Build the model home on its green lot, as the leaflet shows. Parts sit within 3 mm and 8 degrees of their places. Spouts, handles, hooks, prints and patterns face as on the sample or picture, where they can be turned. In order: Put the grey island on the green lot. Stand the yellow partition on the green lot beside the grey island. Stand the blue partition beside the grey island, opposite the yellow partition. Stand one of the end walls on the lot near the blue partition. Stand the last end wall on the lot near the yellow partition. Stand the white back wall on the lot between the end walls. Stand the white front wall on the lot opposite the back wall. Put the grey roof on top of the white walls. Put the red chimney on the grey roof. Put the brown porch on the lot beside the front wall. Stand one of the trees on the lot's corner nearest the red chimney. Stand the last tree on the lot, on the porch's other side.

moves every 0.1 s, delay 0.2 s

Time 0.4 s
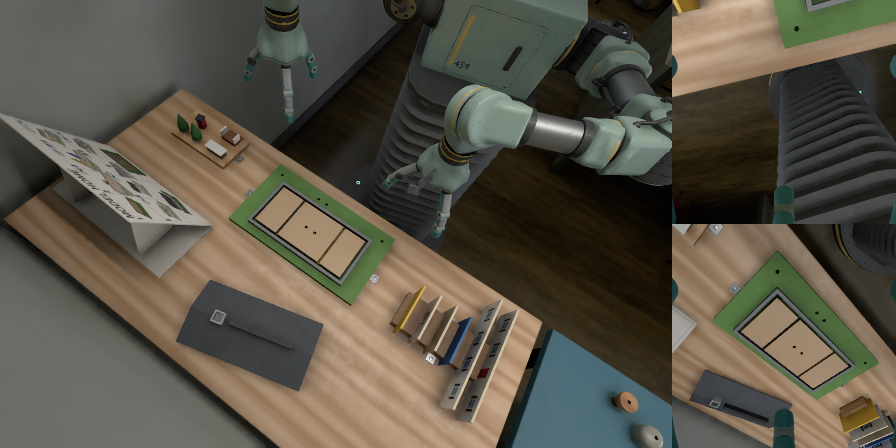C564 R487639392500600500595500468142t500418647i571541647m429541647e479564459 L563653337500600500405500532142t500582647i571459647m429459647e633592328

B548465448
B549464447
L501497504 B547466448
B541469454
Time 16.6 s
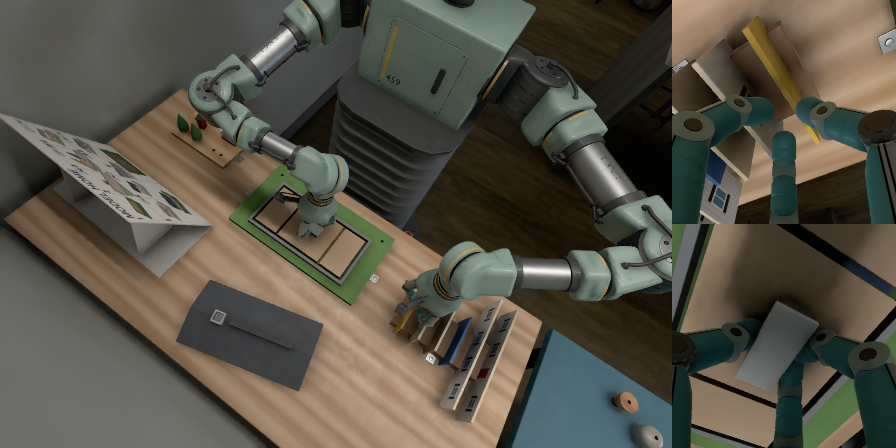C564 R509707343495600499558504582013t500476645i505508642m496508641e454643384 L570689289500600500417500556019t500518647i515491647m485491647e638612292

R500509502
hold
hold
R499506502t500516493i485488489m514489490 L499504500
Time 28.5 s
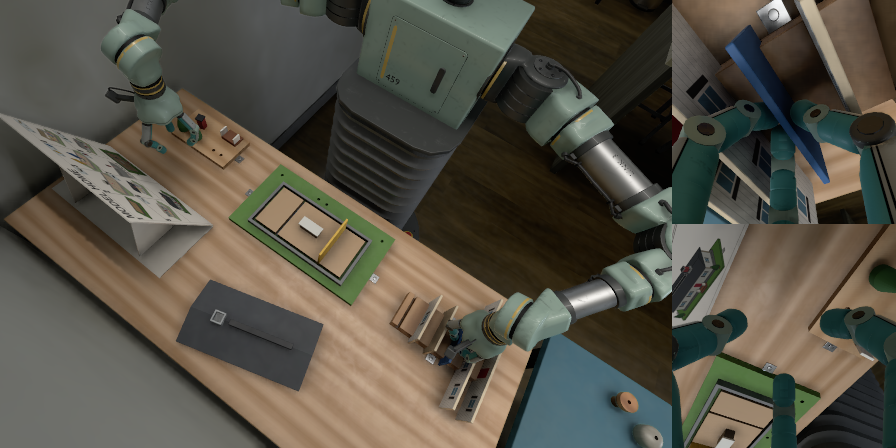C564 R423675381500600500557500582057t500464646i531518646m468518647e430615452 L596701272500600500418500557008t500514647i509494647m490494647e656617300

L501498501t500487493i485510489m516509490
L501495502t500475485i472517475m529517477
L501490502t500469478i466521463m535520466
L501482501m532519468
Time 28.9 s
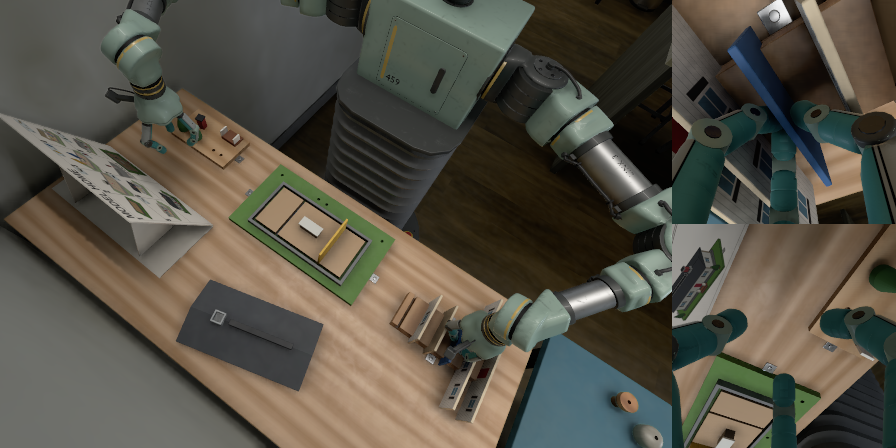C564 R423675381500600500557500582057t500464646i531518646m468518647e430615452 L595701271500600500417500556002t500513646i505496646m493496644e656617300

L500473501t500471479i467520465
L500463501
L500455501
L499454502
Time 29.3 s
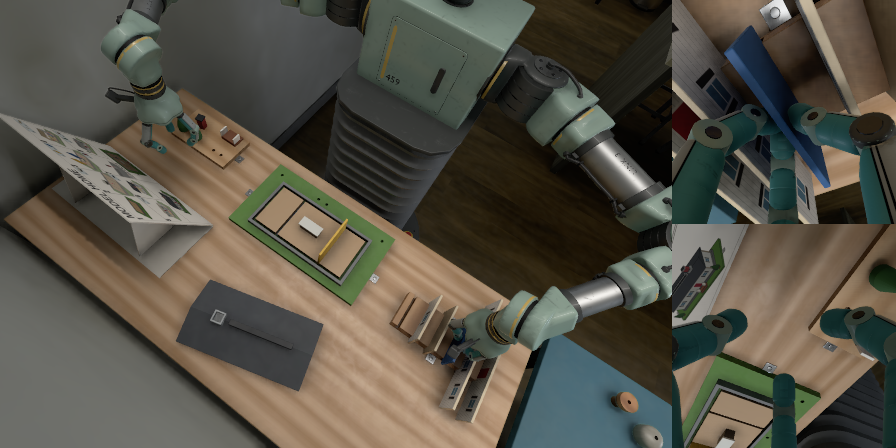C564 R423675381500600500557500582057t500464646i531518646m468518647e430615452 L596696272500600500417500556000t500511645i504496645m494496644e657615300

L497457503e498480500
L491467508e493484497
L483476515
L471485525
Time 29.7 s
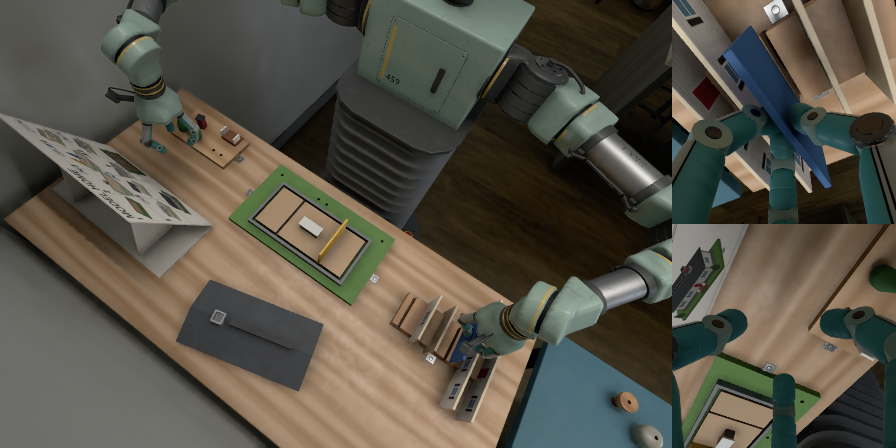C564 R423675381500600500557500582057t500464646i531518646m468518647e430615452 L595683272500600500417500556000t500511645i504496645m494496644e658611301

L460492533
L450496540500500499500
L444498545
L441499548
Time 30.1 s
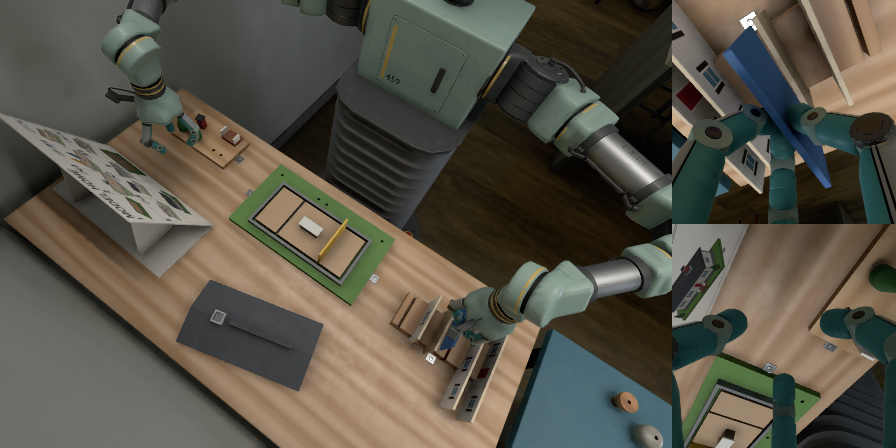C564 R423675381500600500557500582057t500464646i531518646m468518647e430615451 L586678279500600500417500556000t500511645i504496645m494496644e654607299

L440499549
L441499549
L441499548
L441499548
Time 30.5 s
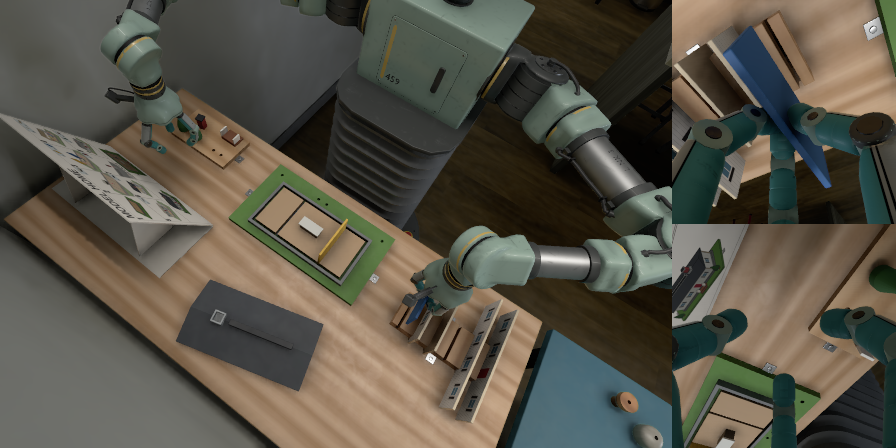C564 R423676381500600500557500582057t500464646i531518646m468518647e430615451 L568678292501600499417501556000t500511645i504496645m494496644e639607293

L441499548
L441499549
L441499549
L441499549
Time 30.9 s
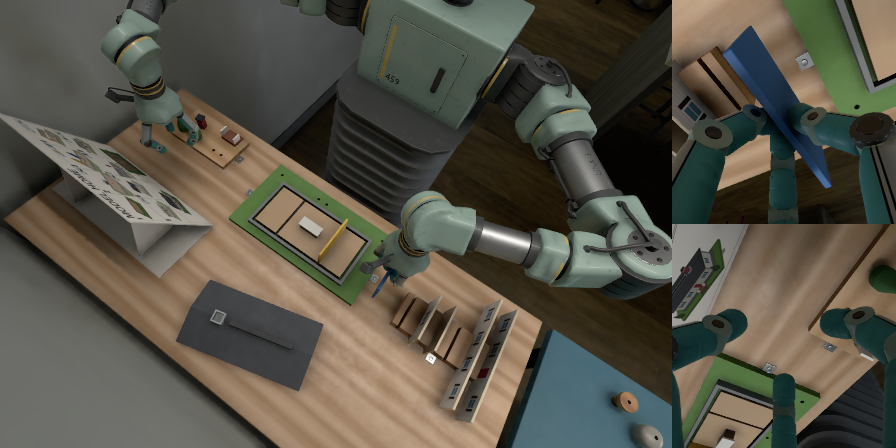C564 R423676381500600500557500582057t500464646i531518646m468518647e430615452 L550678307501600499417501556000t500511645i504496645m494496644e619607288

L441499548
L441499548
L441499548
L441500548
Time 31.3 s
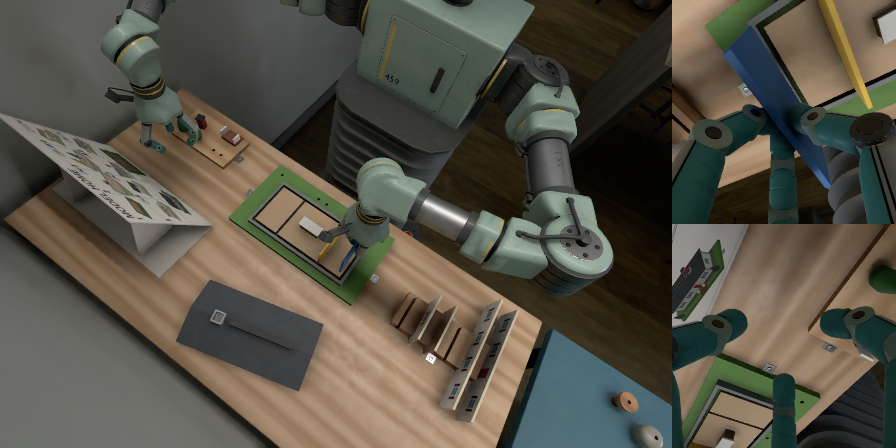C564 R423676381500600500557500582057t500464646i531518646m468518647e430615452 L531678321501600500417501556000t500511645i504496645m494496644e595609289

L442503548
L443510547
L446519545
L453528539
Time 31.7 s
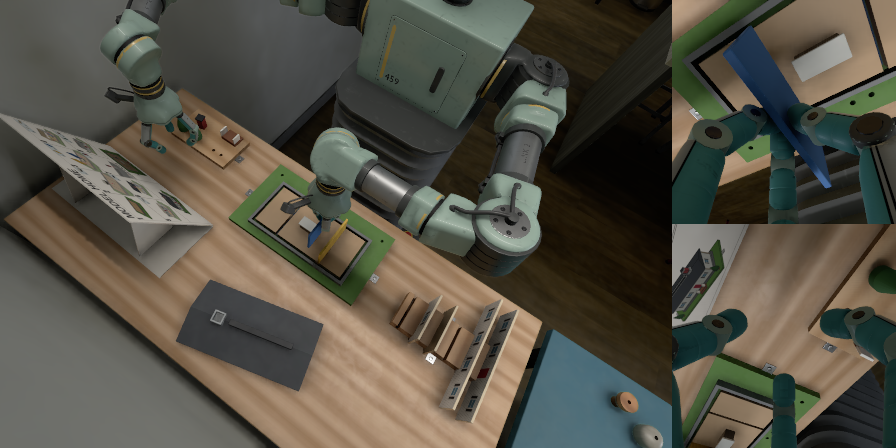C564 R423676381500600500557500582057t500464646i531518646m468518647e430615452 L512679336501600500417501556000t500511645i504496645m494496644e573610296

L463534531
L475531521
L486524513
L494513506
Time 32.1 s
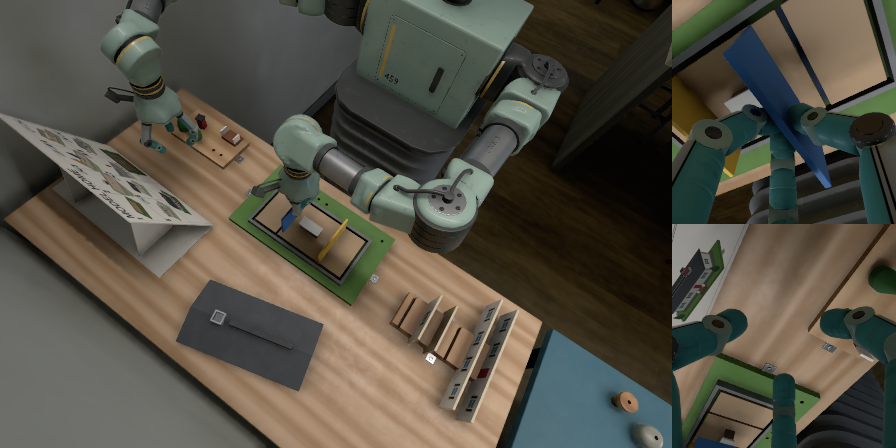C564 R423676381500600500557500582057t500464646i531518646m468518647e430615452 L498687347501600500417501556000t500511645i504496645m494496644e555615307

L499506503
hold
hold
hold
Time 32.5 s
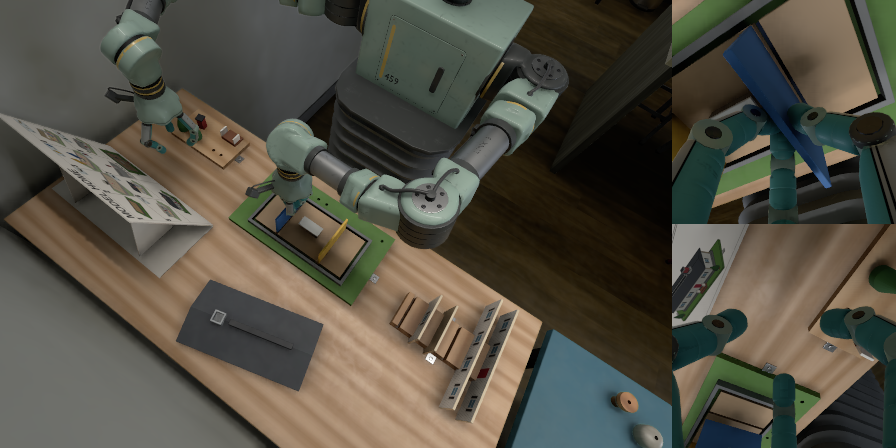C564 R423676381500600500557500582057t500464646i531518646m468518647e430615451 L495692349501600500417501556000t500511645i504496645m494496644e551620310

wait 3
L502498499
hold
hold
L502498500
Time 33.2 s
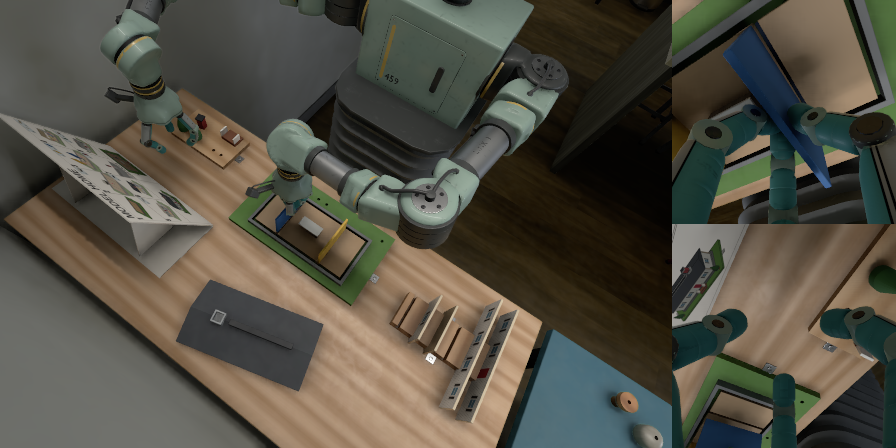C564 R423676381500600500557500582057t500464646i531518646m468518647e430615451 L495693349501600500417501556000t500511645i504496645m494496644e551620310

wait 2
L501501502
L500503502500501500500
L500505503
L500506502
L501506501500501500500
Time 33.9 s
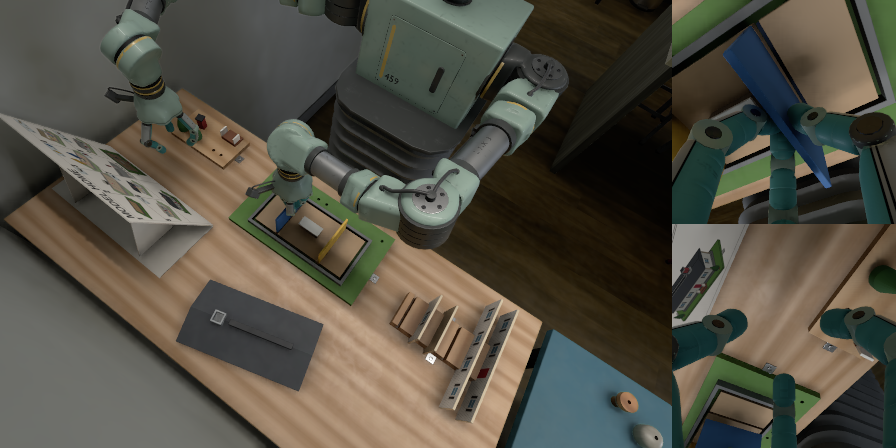C564 R423676381500600500557500582057t500464646i531518646m468518647e430615451 L495693349501600500418501557000t500511645i504496645m494496644e551620310

L502506500
L502506500
L502507500
L501508500
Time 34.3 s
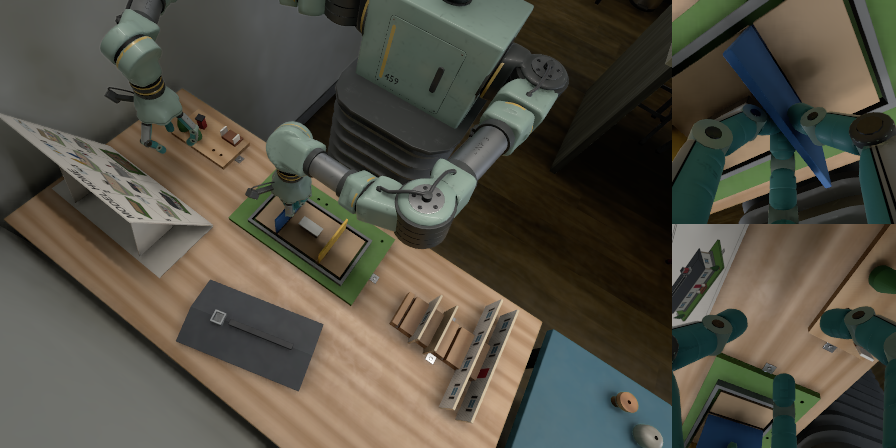C564 R423676381500600500557500582057t500464646i531518646m468518647e430615451 L495695350501600500418501558000t500511645i504496645m494496644e551622311

L501509500
L501509500t500472480
L502509501
L502508501
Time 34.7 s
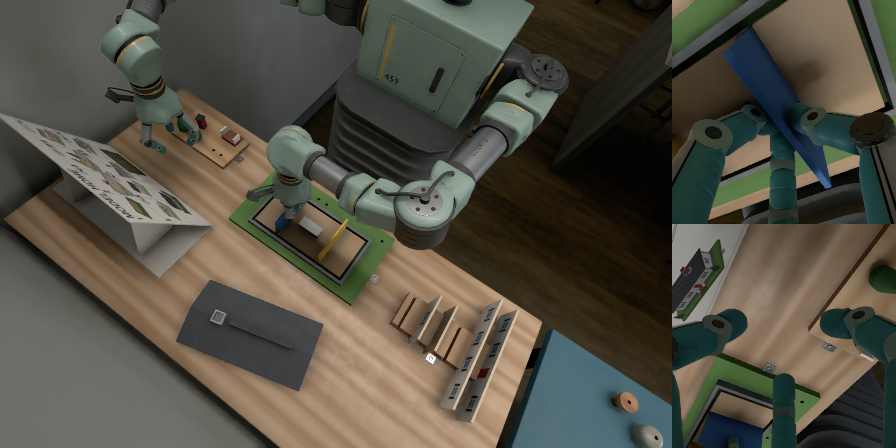C564 R423676381500600500557500582057t500464646i531518646m468518647e430615451 L495698350501600500418501558000t500511645i504496645m494496644e551623311

L502506501
L502505500
hold
hold
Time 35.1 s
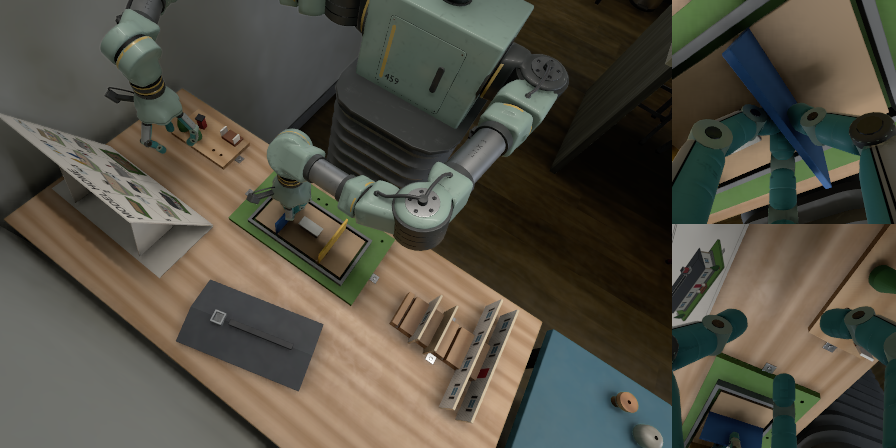C564 R423676381500600500557500582057t500464646i531518646m468518647e430615451 L495700350501600500418501558000t500511645i504496645m495496644e551625311

L502503500t500478486i474517475m525516478
L502502500t500492496i490507493m510506494
L502501500t500501500i501500500m499500500
L502499500t500502500i501499500m498499500
L502495500t500503500i502499500m498499500
L502488500t500503500i502499500m498499500
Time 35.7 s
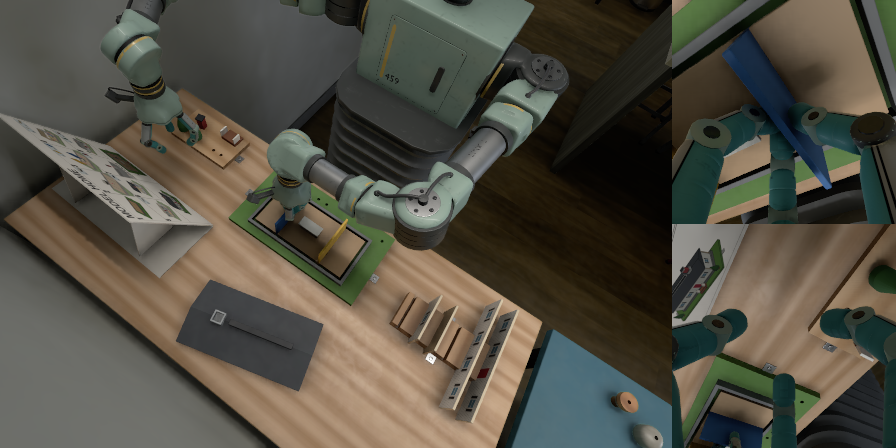C564 R423676381500600500557500582057t500464646i531518646m468518647e430615451 L494700350501600500418501558002t500512645i505495645m494495644e551625311

L502478500
L503472500
L508472496i506498500m497499500
L515476489t500500501i507498500m495498501
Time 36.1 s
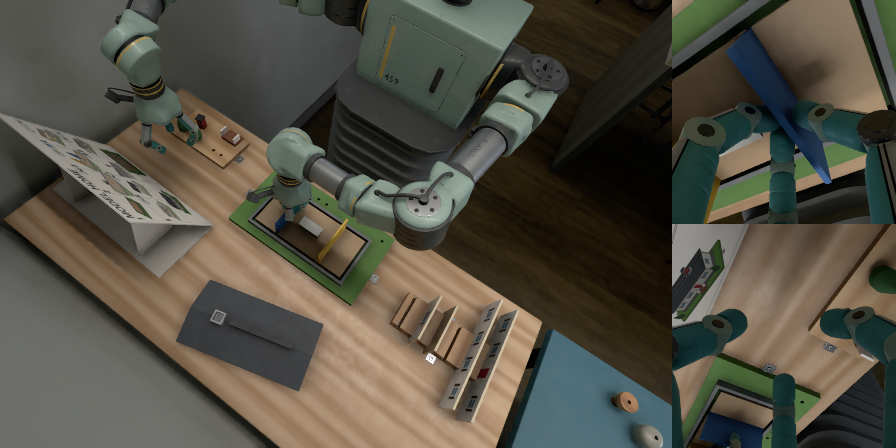C564 R423676381500600500557500582057t500464646i531518646m468518647e430615451 L495698350501600500418501558008t500516645i507493646m491493644e551623311

L528484479t500501501i506498501m495498502
L539491470i504499501
L549496462t500501501m497499502e549499467
L556498457
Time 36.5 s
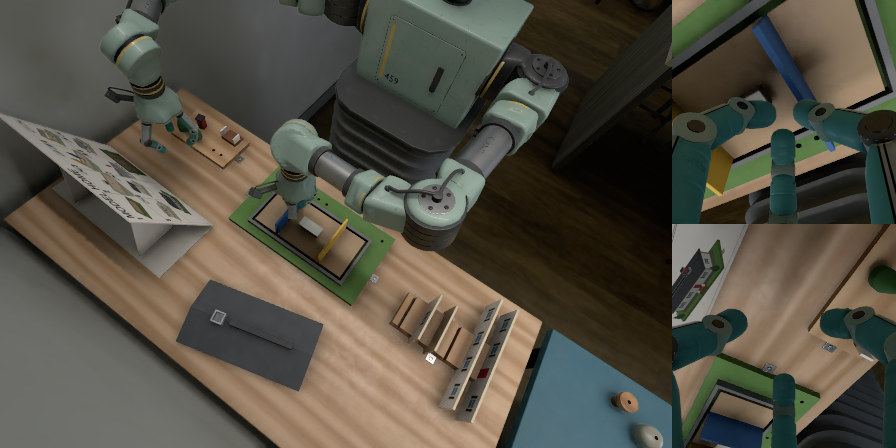C564 R423676381500600500557500582057t500464646i531518646m468518647e430615451 L498690347501600500418501558015t500516646i513492646m487492645e554618307

L560499454t500501500m499500500
L561499453
L561499453
L561498453500499500500
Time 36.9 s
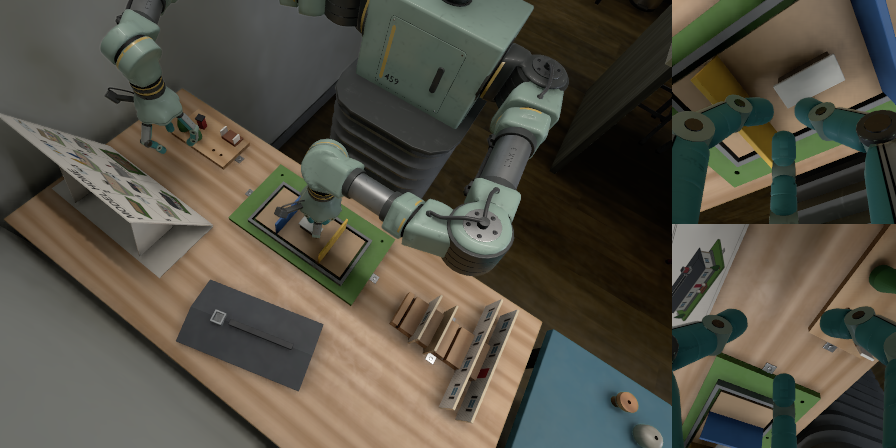C564 R423676381500600500557500582057t500464646i531518646m468518647e430615451 L513690335501600500418501558019t500517647i515491646m485491647e571617297

L562498453
L562499453
L562499453
L562499453
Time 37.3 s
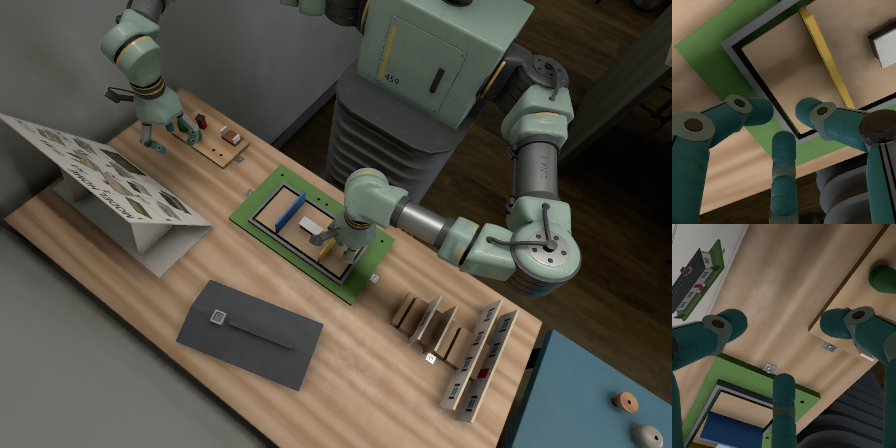C564 R423676381500600500557500582057t500464646i531518646m468518647e430615452 L531690320500600500418500557019t500518646i515491646m485491646e593615290

L562499453
L562499453
L561498453
L560498453
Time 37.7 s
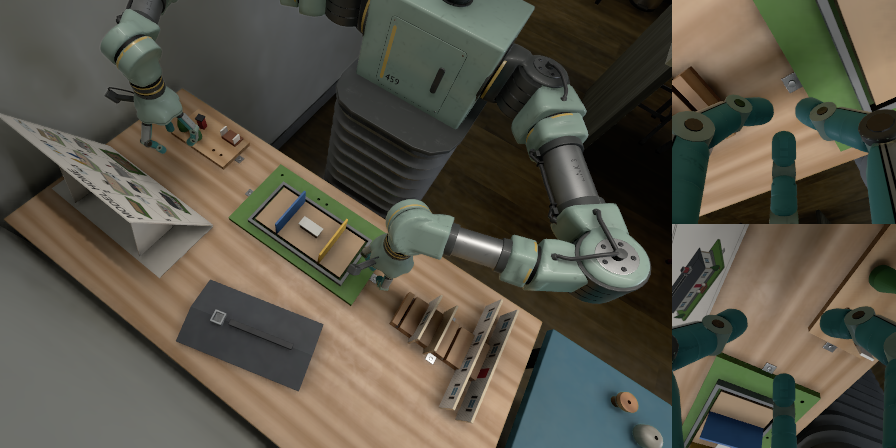C564 R423676381500600500557500582057t500464646i531518646m468518647e430615452 L550690306500600500418500557019t500518646i515491646m485491646e616613288

L556499457
L549499462
L537500472
L526501481
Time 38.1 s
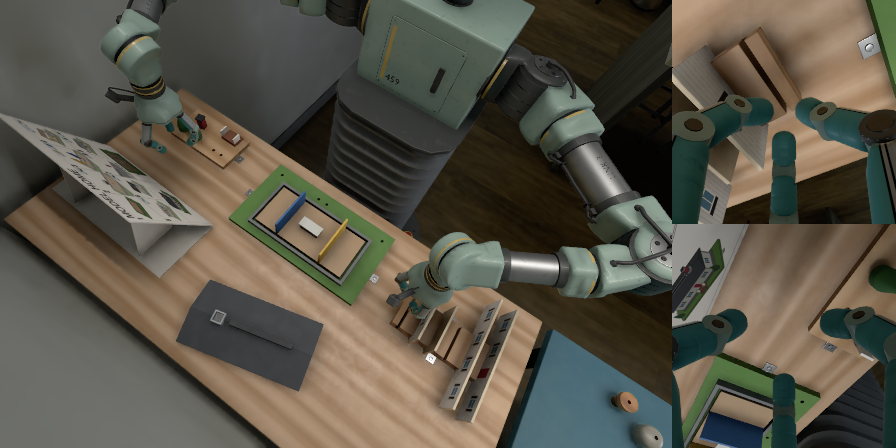C564 R423676381500600500557500582057t500464646i531518646m468518647e430615452 L568689292500600500418500557019t500518646i515491646m485491646e636612291

L515501490
L507500495
hold
hold
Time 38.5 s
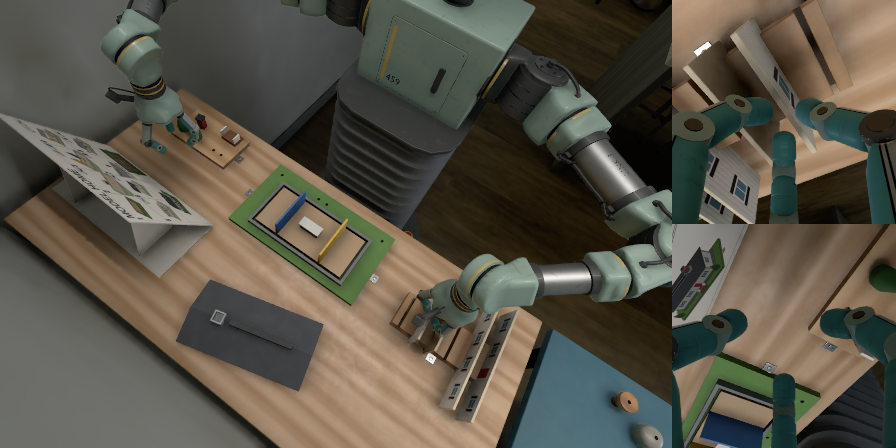C564 R423675381500600500557500582057t500464646i531518646m468518647e430615452 L578690284500600500418500557019t500518646i515491646m485491646e645612294

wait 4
L500499501
hold
hold
L500503501500499501500
L499508501
L499517501
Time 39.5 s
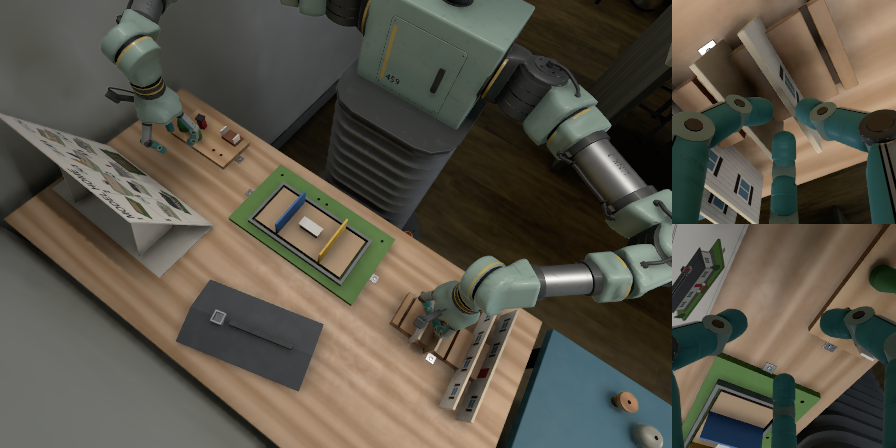C564 R423676381500600500557500582057t500464646i531518646m468518647e430615452 L578690284501600500418501557019t500518646i515491646m485491646e645612295

L500524501t500497500i497502500m503502500
L500524501t500496500i496502500m504502500
L501520501t500496500i496502500m504502500
L501512500t500496500i496502500m504502500
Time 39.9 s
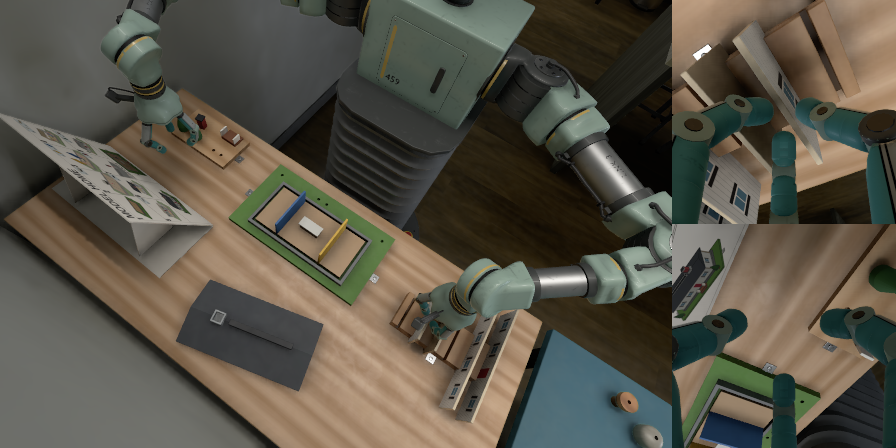C564 R423676381500600500557500582057t500464646i531518646m468518647e430615452 L578694284500600500417500556018t500517646i515492647m485491646e645614294

L501507501t500496500i496503500m504503500
Lt500500501i496503500m504503500
L500502501t500501500i500501500m504503500
Lm505503500
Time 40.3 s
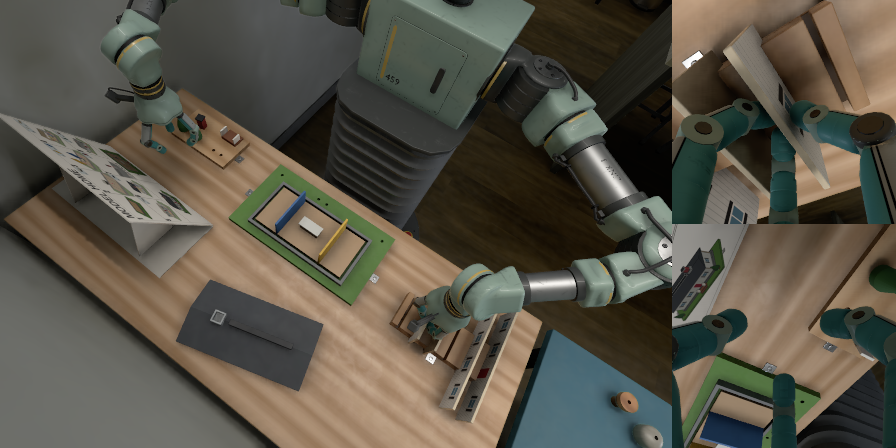C564 R423676381500600500557500582057t500464646i531518646m468518647e430615452 L578699283500600500417500556009t500513647i510494647m490494647e644616294

Lt500498499i499501499m503502499
Lt500486493i483510489m514509489
L501498501t500474485i470518476m527517475
L501495501t500467477i464521463m534521463
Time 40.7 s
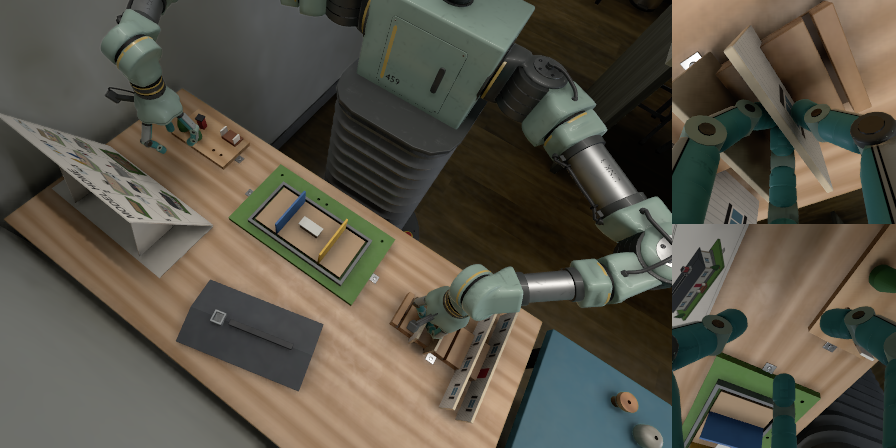C564 R423676381500600500557500582057t500464646i531518646m468518647e430615452 L578700284500600500417500556006t500514647i509494647m494495648e644617294

L501490501i466521465
L501482501t500470478
L500474501
L499464502
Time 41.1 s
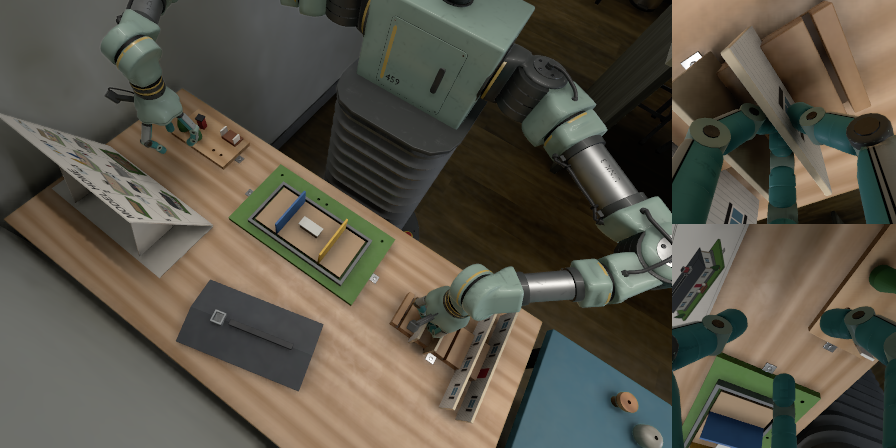C564 R423676381500600500557500582057t500464646i531518646m468518647e430615452 L578700284500600500417500556000t500511646i505496645m495496645e644616294

L495457505
L488455511
L478458519
L466467528
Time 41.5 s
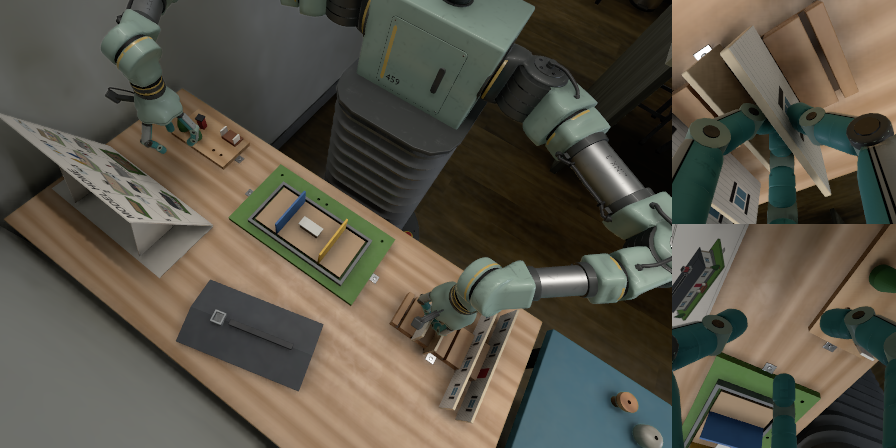C564 R423675381500600500557500582057t500464646i531518646m468518647e430615452 L577691284500600500417500556000t500511646i505495645m495495645e645612294

L455475536e455487487
L448485543e444490486
L443492546
L442496548
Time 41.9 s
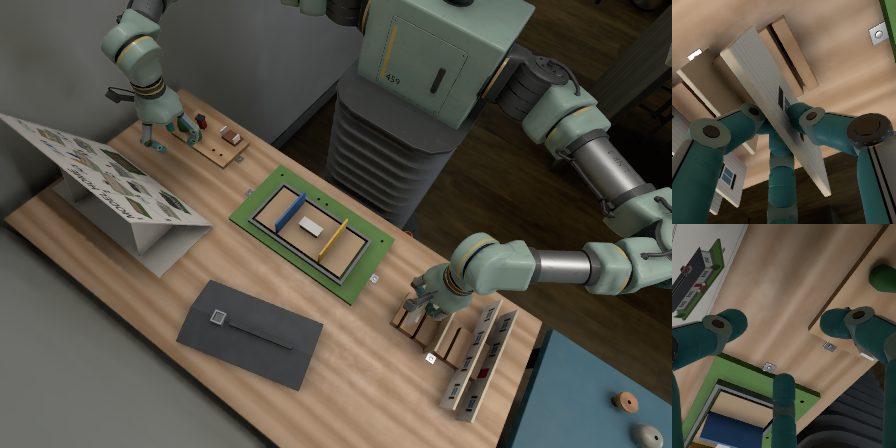C564 R423675381500600500557500582057t500464646i531518646m468518647e430615452 L569680291500600500417500556000t500511646i505495645m495495645e638607292

L442498548
L442498548
L442499548
L441499548
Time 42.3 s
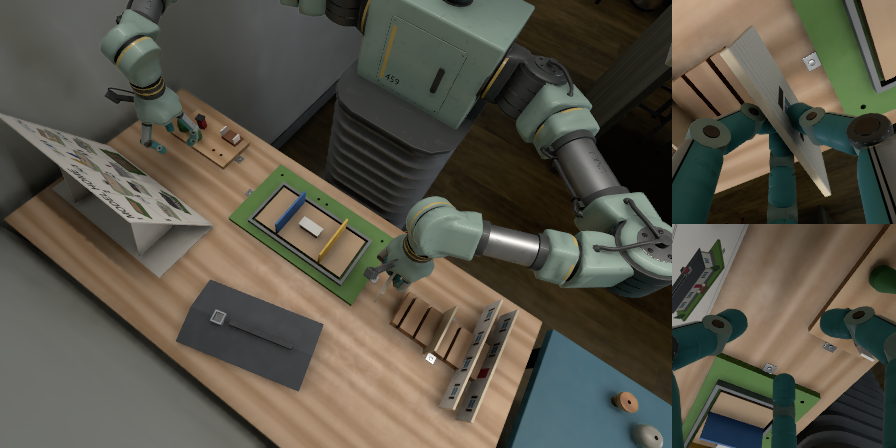C564 R423676381500600500557500582057t500464646i531518646m468518647e430615452 L551678304500600500417500556000t500511646i505495645m495495645e618606289

L441499548
L441498548
L442498547
L442499547
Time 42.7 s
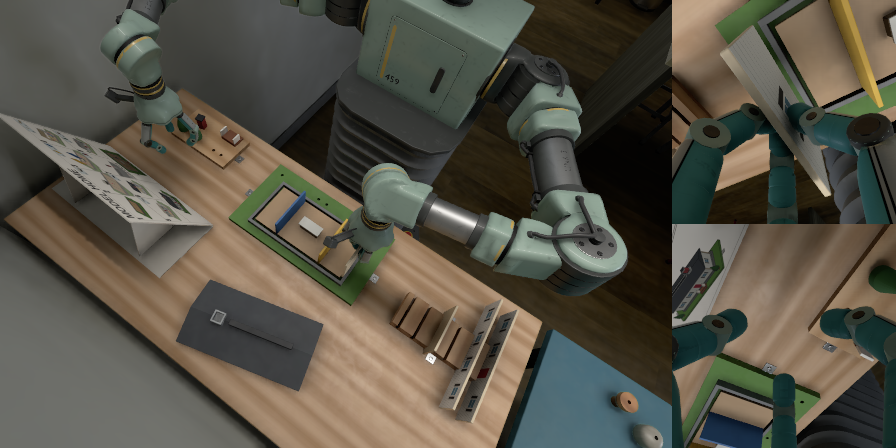C564 R423676381500600500557500582057t500464646i531518646m468518647e430615452 L533678318500600500417500556000t500511646i505495645m495495645e595607289

L442499547
L442499548
L442498548
L442499548
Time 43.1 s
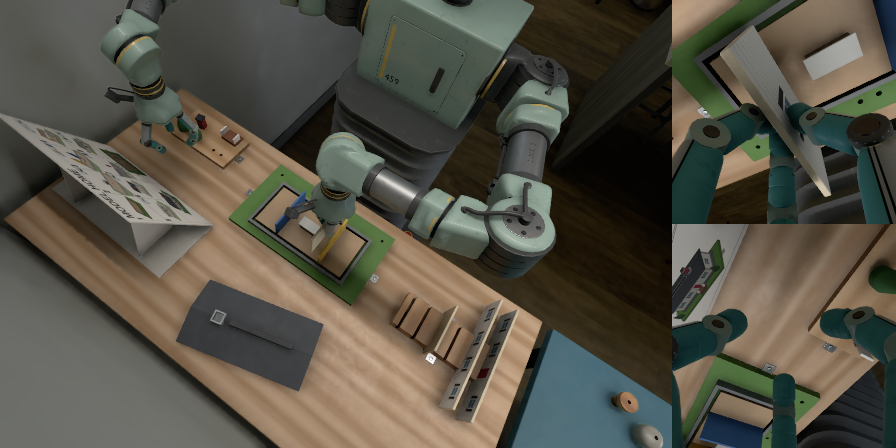C564 R423676381500600500557500582057t500464646i531518646m468518647e430615452 L514678333500600500417500556000t500511646i505495645m495495645e573608296

L443501547
L446509545
L451518541
L460527533
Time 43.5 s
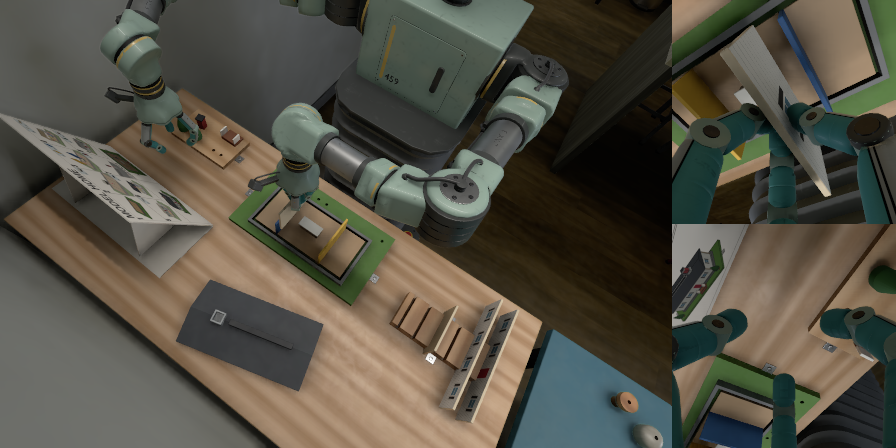C564 R423676381500600500557500582057t500464646i531518646m468518647e430615452 L496678347500600500417500556000t500511646i505495645m495495645e554608308

L470532525
L482529515
L491523509
L497513504
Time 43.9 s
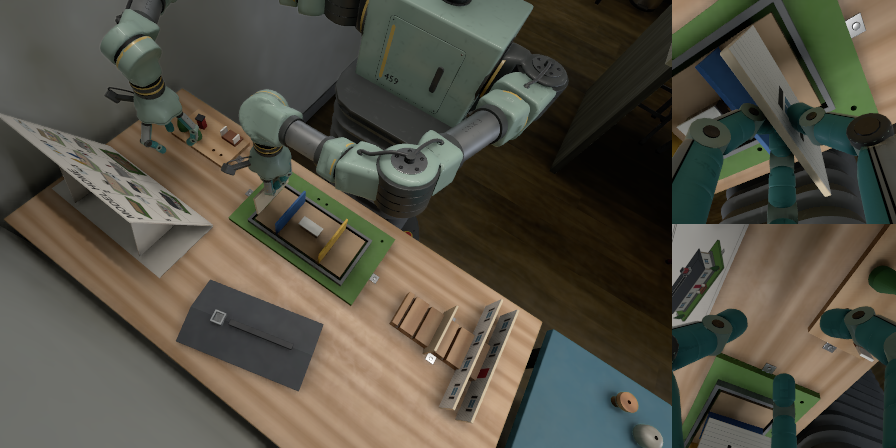C564 R423676381500600500557500582057t500464646i531518646m468518647e430615451 L482685358500600500417500556000t500511646i505495645m495495645e540614321

hold
hold
hold
L502499500501500500500
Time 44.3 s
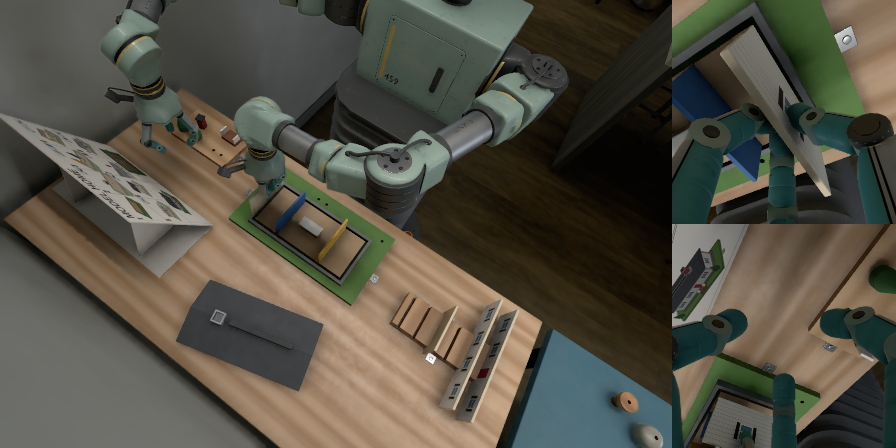C564 R423676381500600500557500582057t500464646i531518646m468518647e430615451 L479691360500600500417500556000t500511646i505495645m495495645e538618324

hold
hold
L503502501499500501500
L503505502498499501500
L504507502
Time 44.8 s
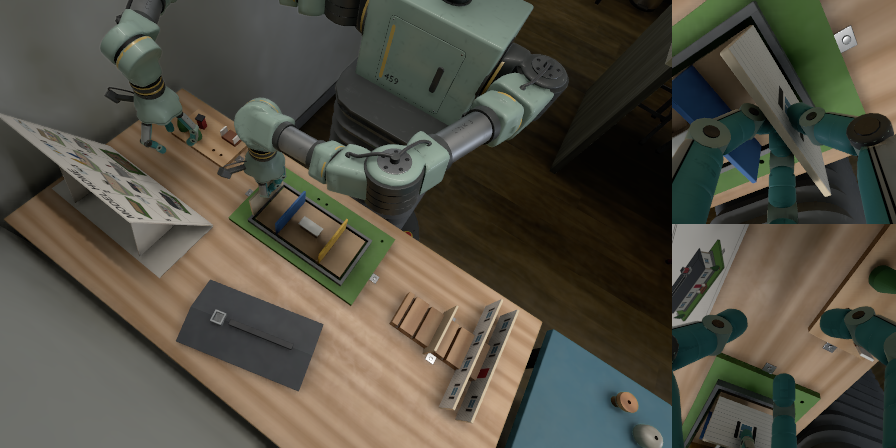C564 R423676381500600500557500582057t500464646i531518646m468518647e430615451 L479691360500600501417500556000t500511646i505495645m495495645e538618324

L503507502
L502506501
L502506500
L502506500
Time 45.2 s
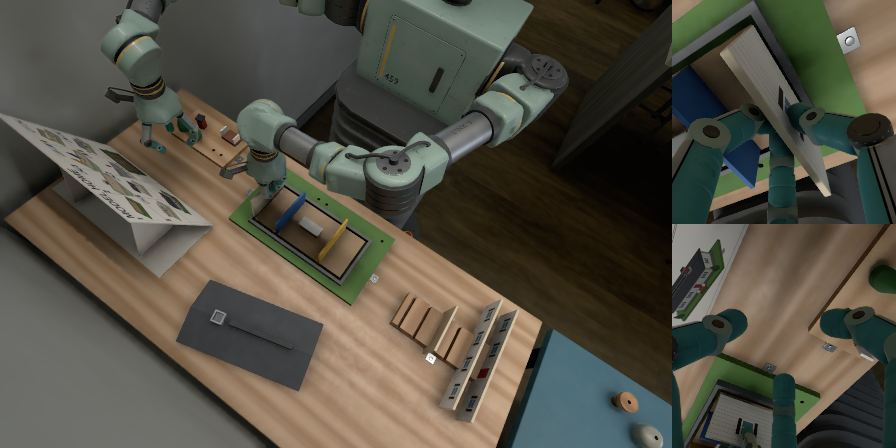C564 R423676381500600500557500582057t500464646i531518646m468518647e430615451 L479693360499600499417500556000t500511646i505495645m495495645e538619324

L502507500
L501508500
L501509500
L501510501
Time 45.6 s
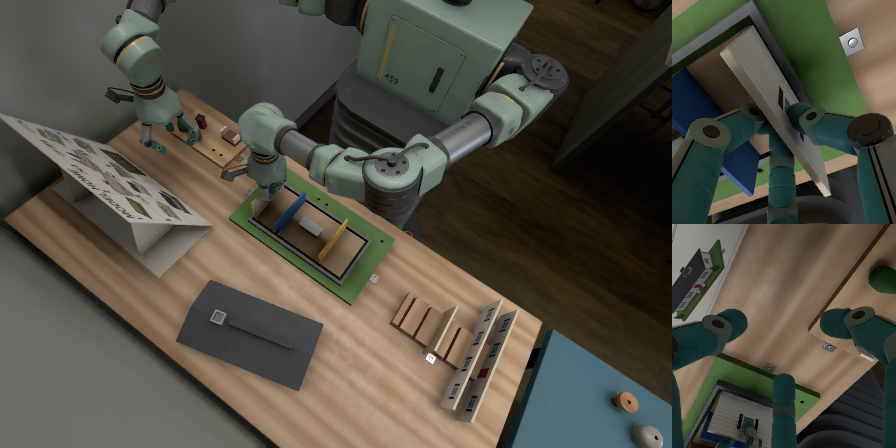C564 R423676381500600500557500582057t500464646i531518646m468518647e430615451 L480695360499600499417500556000t500510646i505496645m496495645e538621324

L502510501e499512503
L502508501e499512503
L502506500
L502505500
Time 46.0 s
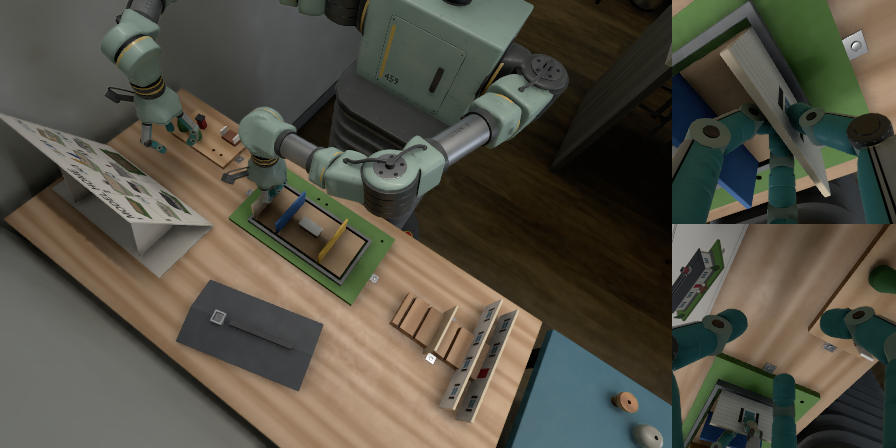C564 R423676381500600500557500582057t500464646i531518646m468518647e430615451 L479698360499600499417500556000t500510645i505495645m496495645e538623324

hold
hold
L502504500t500477486i473517476m527517476
L502503500t500492496i490507494m510507494
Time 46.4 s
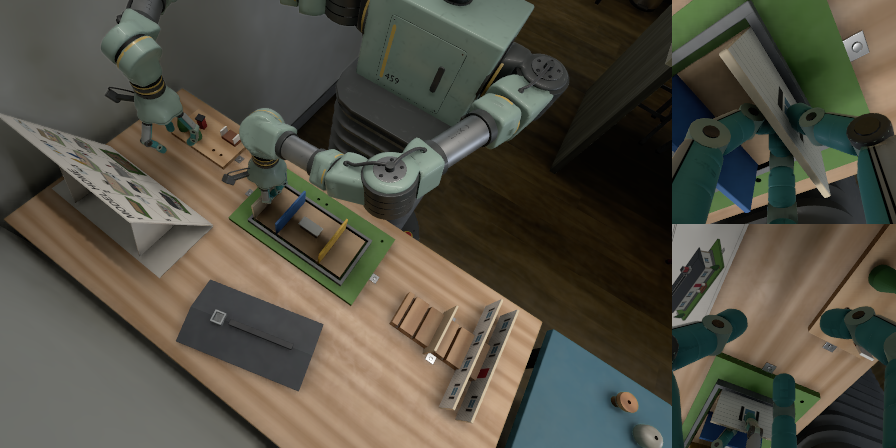C564 R423675381500600500557500582057t500464646i531518646m468518647e430615451 L479699360499600499417500556000t500510645i505495645m496495645e538624324

L502501500t500501500i501500500m499500500
L502499500t500502500i502499500m498499500
L502495500t500503500i502499500m498499500
L502488500t500503499i503499499m497499499
L502478500t500506500i506498500m493497500
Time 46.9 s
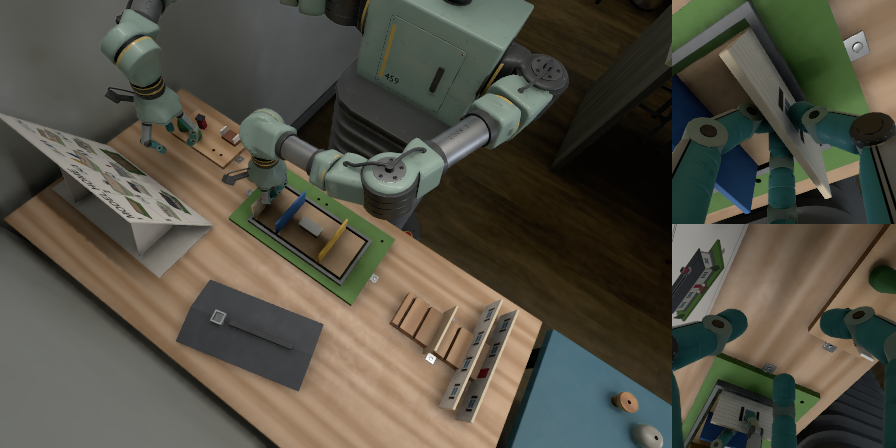C564 R423676381500600500557500582057t500464646i531518646m468518647e430615451 L479699360499600499417500556005t500513646i507494646m494494646e538625324

L503470500i506498501m492497501
L507469497t500502501i506498501m494498501
L512473492
L523483483
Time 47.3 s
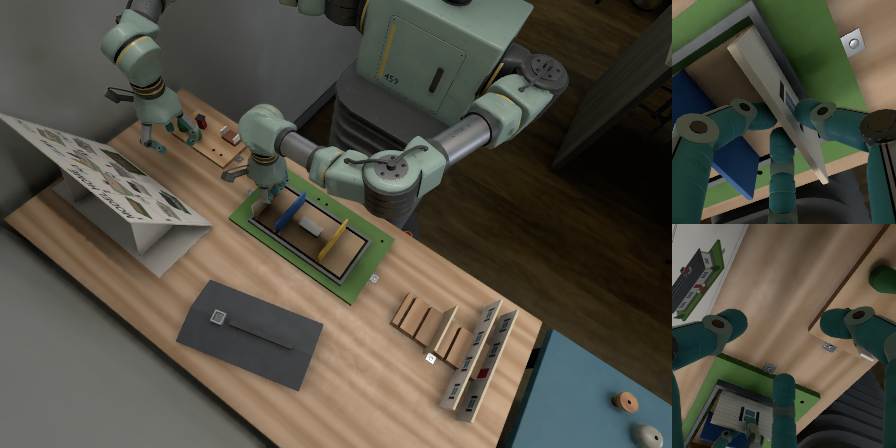C564 R423676381500600500557500582057t500464646i531518646m468518647e430615451 L480695360499600499417500556015t500518646i512492645m488492646e538621324

L534490474m499500500
L546495465
L555498459
L560499456
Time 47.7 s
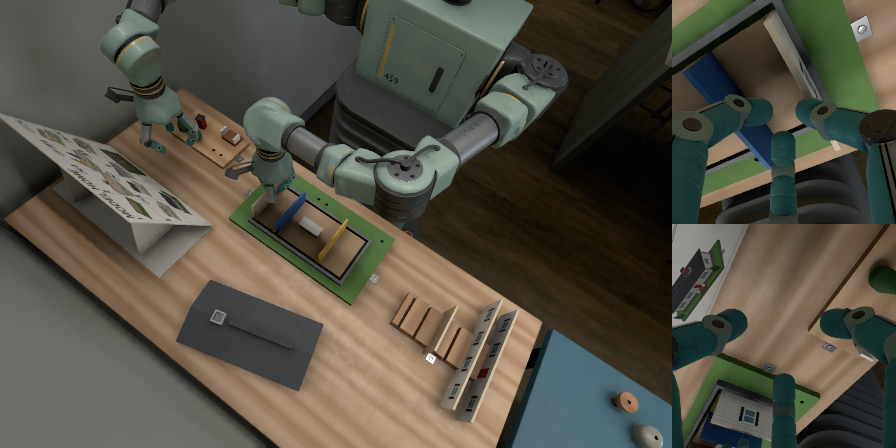C564 R423676381500600500557500582057t500464646i531518646m468518647e430615451 L484688357499600499417500555019t500518646i515491646m485491646e543616318

L562499454
L563499454e562498459
L563499453e565499463
L563499453
